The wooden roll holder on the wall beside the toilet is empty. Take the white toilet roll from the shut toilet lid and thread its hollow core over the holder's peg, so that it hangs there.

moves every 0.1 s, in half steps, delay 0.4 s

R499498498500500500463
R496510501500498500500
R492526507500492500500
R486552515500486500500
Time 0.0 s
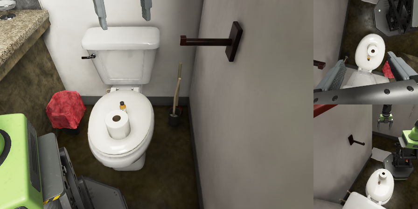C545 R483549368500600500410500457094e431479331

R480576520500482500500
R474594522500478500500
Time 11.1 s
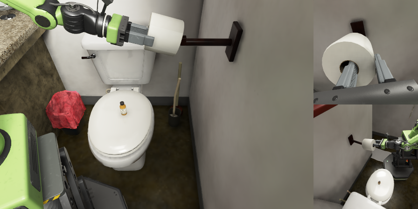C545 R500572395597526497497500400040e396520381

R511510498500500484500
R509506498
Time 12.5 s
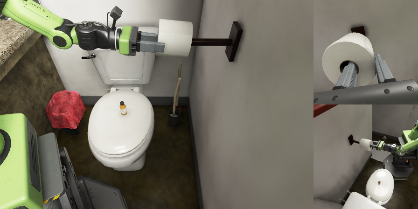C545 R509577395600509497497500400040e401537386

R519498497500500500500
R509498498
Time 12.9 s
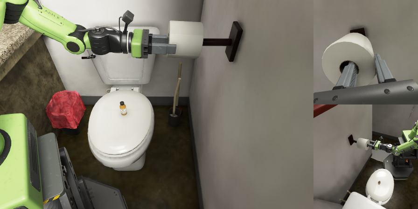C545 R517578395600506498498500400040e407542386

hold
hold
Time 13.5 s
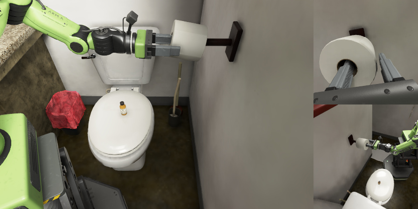C545 R519578394600506498498500400058e408542386

R469496498
R460492497
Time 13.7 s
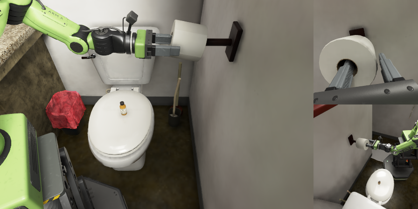C545 R518578394600506498498500400058e408542386

R462486496
R475472496500502500500
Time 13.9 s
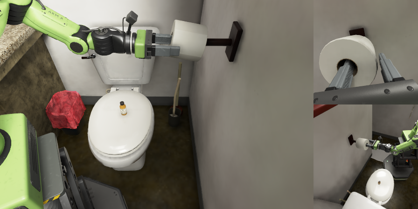C545 R518578394600506498498500400058e408541386

R490462498502504499500
R510464496
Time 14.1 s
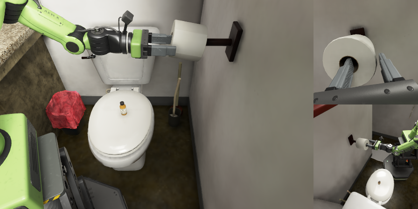C545 R513578395600506498498500400058e404540386

R526476496
R537488497499500498500
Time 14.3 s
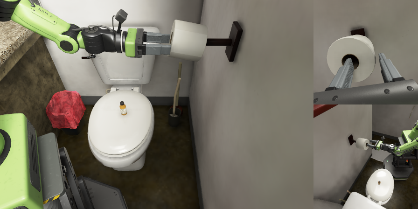C545 R510575394600506498498500400058e401538386

R540494497
R541496498
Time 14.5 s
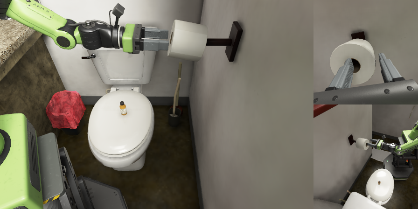C545 R511572394600505497497501400058e401535386

R541496496
R541498496
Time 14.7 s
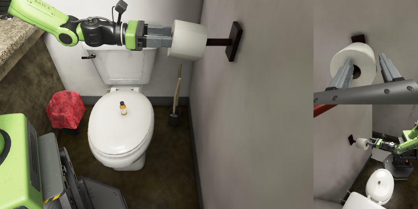C545 R514570394600505496496500400058e404535386

R540498497
R537498497
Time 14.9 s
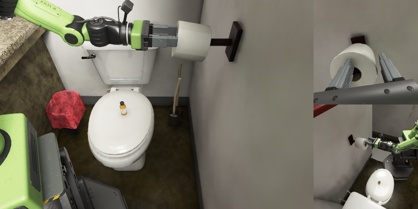C545 R519570394600505496496500400058e408536386

R531498496
R519498497
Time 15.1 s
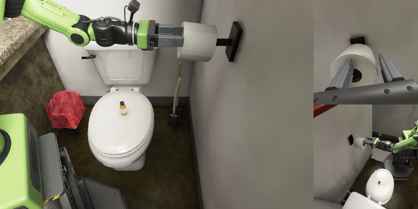C545 R522570394600505496496500400058e409537386

hold
hold
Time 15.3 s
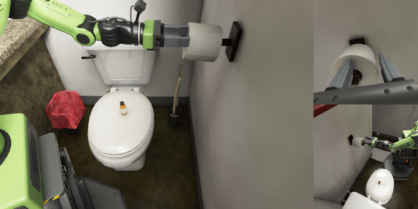C545 R527570394600505496496500400058e414538385

hold
hold
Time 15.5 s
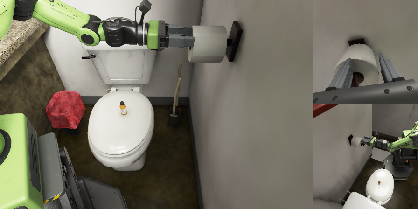C545 R529570393600505496496500400058e416539385

hold
R500496497
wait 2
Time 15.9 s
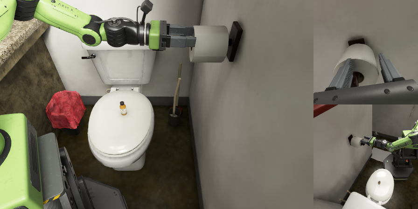C545 R529570393600505497497500400058e416539385

hold
R480494496
R457492493
R431488488
R417486485500500500536
R412484476
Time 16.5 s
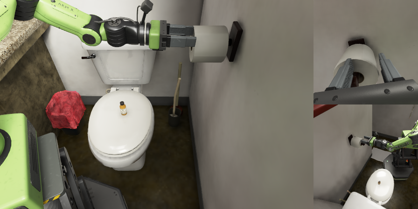C545 R529570393600505496496500400058e415538385

R416486468e434464489
R431488470
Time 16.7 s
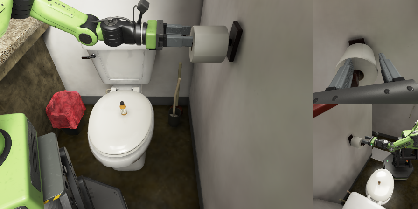C545 R524570393600505497497500400058e410536385

R452490478
R477494489
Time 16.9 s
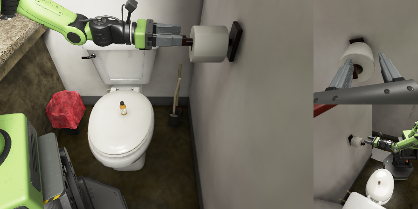C545 R515568392600505497497500400058e402532385

hold
hold
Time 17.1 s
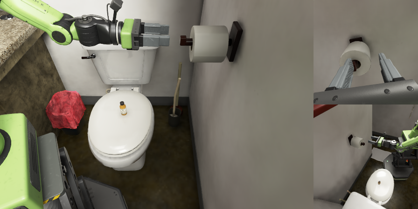C545 R506567389600505497497500400063e396529384

hold
R500498497
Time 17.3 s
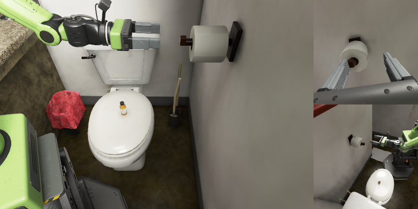C545 R502566387600505497497500400085e394528383

hold
hold
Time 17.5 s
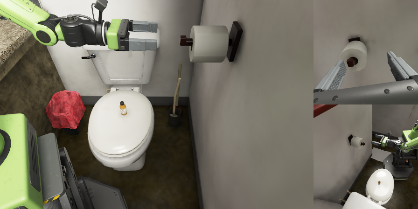C545 R501566387600505497497500400094e393528383

hold
hold
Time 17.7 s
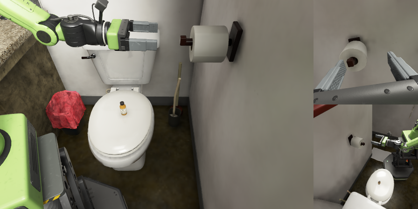C545 R502566387600505497497500400094e394528383

hold
hold
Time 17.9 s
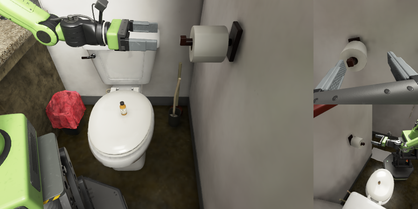C545 R501566387600505497497500400094e393528383

hold
hold
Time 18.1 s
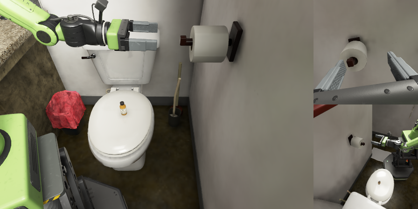C545 R501566387600505497497500400094e393528383

hold
hold
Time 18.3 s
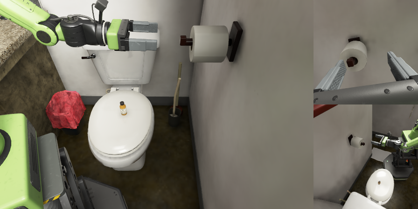C545 R501566387600505497497500400094e393528383

done
